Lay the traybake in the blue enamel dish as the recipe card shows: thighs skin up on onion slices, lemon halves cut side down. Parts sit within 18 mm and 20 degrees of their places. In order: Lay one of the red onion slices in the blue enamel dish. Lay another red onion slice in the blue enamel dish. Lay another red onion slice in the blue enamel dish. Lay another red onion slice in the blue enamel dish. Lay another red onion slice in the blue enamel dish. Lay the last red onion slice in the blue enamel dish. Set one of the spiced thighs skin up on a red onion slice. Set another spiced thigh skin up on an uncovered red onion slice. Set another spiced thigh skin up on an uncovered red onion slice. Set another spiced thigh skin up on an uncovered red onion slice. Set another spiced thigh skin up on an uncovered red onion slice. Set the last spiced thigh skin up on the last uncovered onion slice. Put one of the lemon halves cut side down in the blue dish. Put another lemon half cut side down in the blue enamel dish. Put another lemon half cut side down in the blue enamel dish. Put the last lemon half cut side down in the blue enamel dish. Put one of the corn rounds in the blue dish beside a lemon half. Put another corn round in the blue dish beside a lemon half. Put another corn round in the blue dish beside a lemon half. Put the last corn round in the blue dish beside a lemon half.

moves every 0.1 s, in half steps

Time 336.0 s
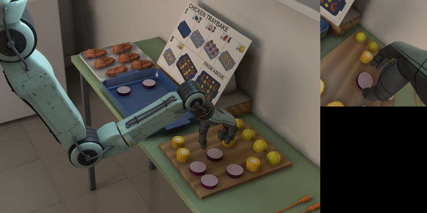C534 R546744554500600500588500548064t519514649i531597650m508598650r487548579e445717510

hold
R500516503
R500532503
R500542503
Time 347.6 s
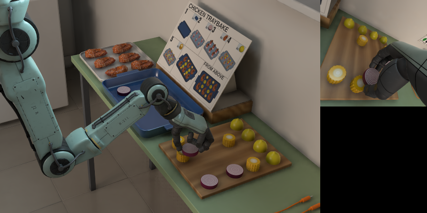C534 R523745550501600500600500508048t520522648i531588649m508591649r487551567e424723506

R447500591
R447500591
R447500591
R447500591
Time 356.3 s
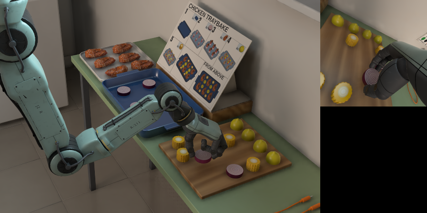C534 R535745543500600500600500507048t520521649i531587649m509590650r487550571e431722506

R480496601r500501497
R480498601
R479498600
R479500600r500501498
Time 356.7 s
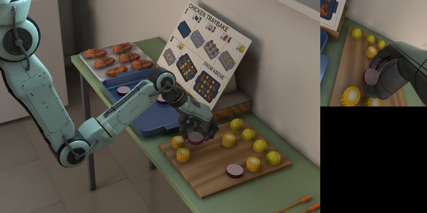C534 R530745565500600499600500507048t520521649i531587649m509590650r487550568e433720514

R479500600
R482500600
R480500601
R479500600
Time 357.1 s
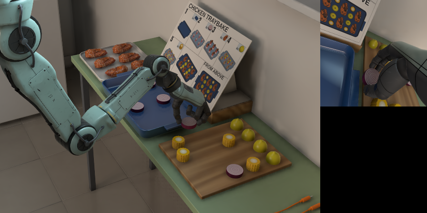C534 R526745588500600499600500507048t520521649i531587649m509590650r487551567e437717524

R479500600
R481500597
R482502590
R484506575
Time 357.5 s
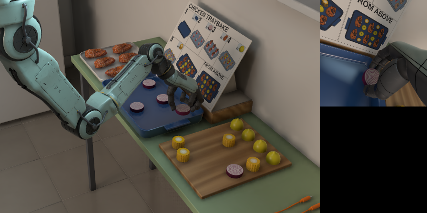C534 R521746609500600499600500507048t520521649i531587649m509590650r487551567e440712536

R488508555
R493506533
R497502513
hold
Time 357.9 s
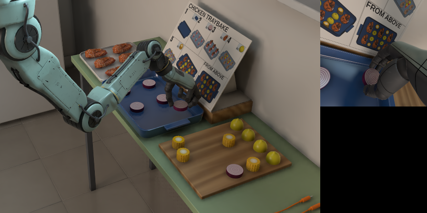C534 R520747615500600500600500507048t520521649i531587649m509590650r487551567e440709541

hold
R501500498
hold
R501500498
R501500498
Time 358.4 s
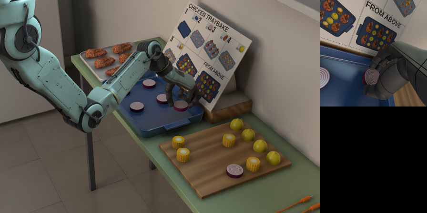C534 R520747615500600500600500507048t520521649i531587649m509590650r487551567e440710541

hold
hold
R502524501
R502548501
R500552500
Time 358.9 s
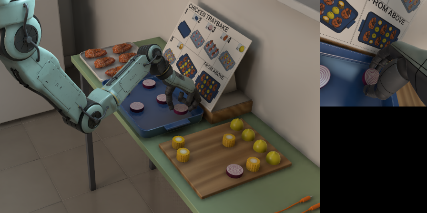C534 R521752615500600500600500507048t520521649i531587649m509590650r487551567e440710540

R500542500
R500524500
hold
hold
hold
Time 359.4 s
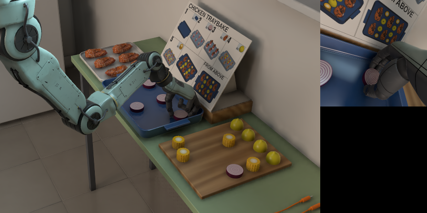C534 R521758615500600500600500507048t520521649i531587649m509590650r487551567e440710540

hold
hold
R497498500
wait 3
R502502501t500506499i500498500m500497500
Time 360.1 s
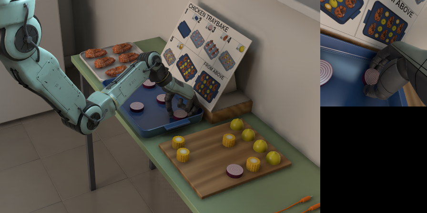C534 R520758615500600500600500507048t520521649i531587649m509590650r487551567e439710540

Rt499500500i500499500m500499500
R501502498t500499500i500501500m500501500
hold
Rt500499500i500501500m500501500
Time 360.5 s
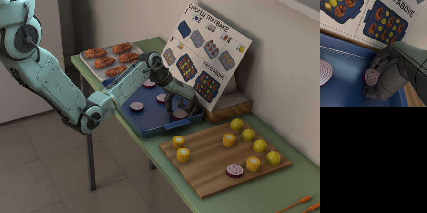C534 R521758615500600500600500507051t519520649i531589650m509591650r487551567e440710540

R500496500t500499500i500502500m500501500
R500474500t500495500i500505500m500505500r500500501
R501450496t500494500i500508500m500507500r500498506
R510438479500504500500t500496500i500507500m500505500r500497508
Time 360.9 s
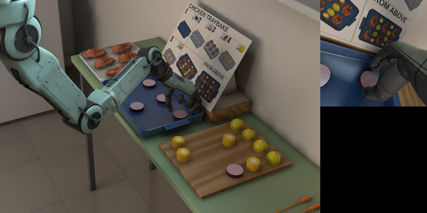C534 R521751614500600500600500507062t519515649i531595650m509597650r487550571e440710540

R520440457500508500500r500497508
R534458435500510500500r500499506
R542480415499512502500r500500504
R547492406499514502500r500501503
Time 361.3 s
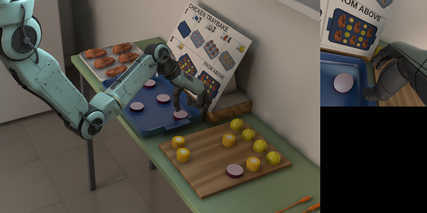C534 R529743599500600500600500498065t519514649i531597650m509598650r487548578e442711535

R547496406500514500500
R547498406500514500500r500500501
R546500408497516500500
R546502408497516500500
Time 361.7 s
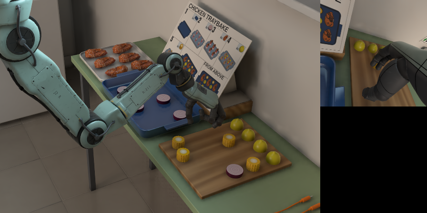C534 R539743578499600500599501487065t519514649i531597650m509598650r487548580e444713528

R547500406498514499500
R547500406498514499500
R546500408500514500500
R546500408500514500500
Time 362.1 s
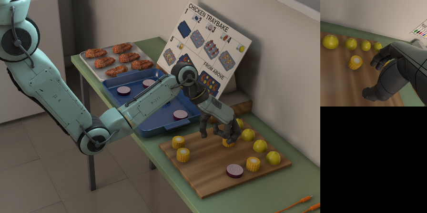C534 R550743557499600501597501476065t519514649i531597650m509598650r487548580e448714521

R546500408498516499500
R542502413498514499500
R538504420498512499500
R530506439498510499500
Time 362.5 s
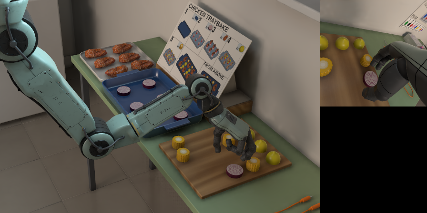C534 R559743538500600500594501467065t519514649i531597650m509598650r487548580e452713515

R522506458498508499500
R511504478
hold
hold
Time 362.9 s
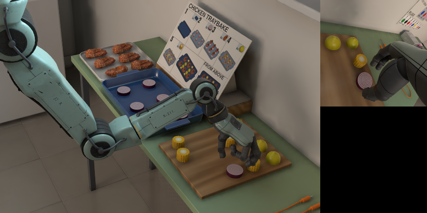C534 R561744534500600500593500464065t519514649i531597650m509598650r487548580e453713514

hold
R503516500
R506534500
R503542500
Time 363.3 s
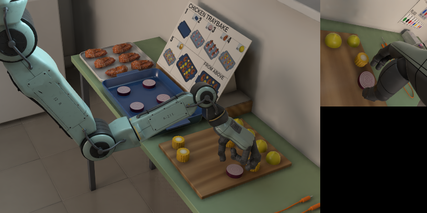C534 R562749534500600500593500464065t519514649i531597650m509598650r487548580e453713514

R500540500
R500534500
R500524500
R500512500
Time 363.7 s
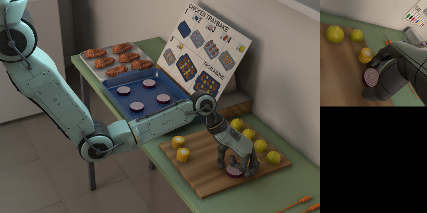C534 R561756534500600500593500464065t519514649i531597650m509598650r487548580e452714513

hold
R500500500
hold
Rt500502500i500498500m499498500
Rt500505500i500495500m499495500
Rt500509500i500492500m500491500
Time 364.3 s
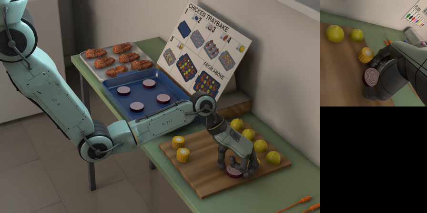C534 R561756534500600500593500464058t519517649i531594650m508595650r487548580e451714513

Rt500510500i500495500m500495500
Rt500504500i500495500m500495500
Rt500500499i499500500m500498499
Rt500504499i499498500m500495499r500500498
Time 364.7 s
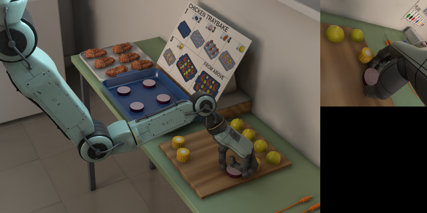C534 R561756534500600500593500464051t520520649i530590650m508591650r487548580e451714513

Rt501511498i499496499m500494498r500500496
R500496500t501513498i500495499
R495476503t500513498i500494499m500493498r500500496
R486458514500498500500r500500497
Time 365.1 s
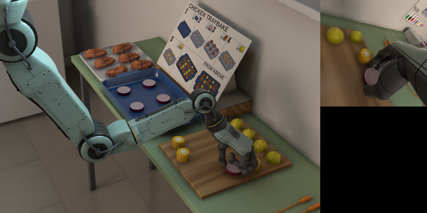C534 R561752535500600500593500464049t520522648i531589649m508590650r487548575e451714513

R465456536500496500500r500500497
R442464556500494500500r500501497
R431474567499492502500
R427486572499492502500r500501497
